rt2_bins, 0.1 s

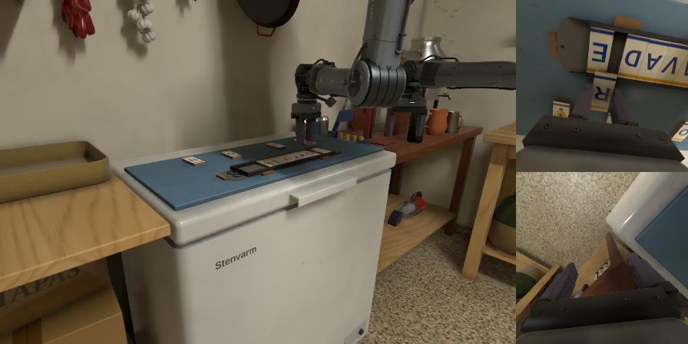R 463 -15 64, 0 0 -100, 0 100 0, 94. L 387 351 51, 0 1 -100, -63 78 0, 34. Base. Camera -629 492 271, 95 2 -31, 2 -100 0

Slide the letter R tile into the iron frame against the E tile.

0 128 128 128 128 128 128 0 129 110 127 128 128 128 173 128 128 128
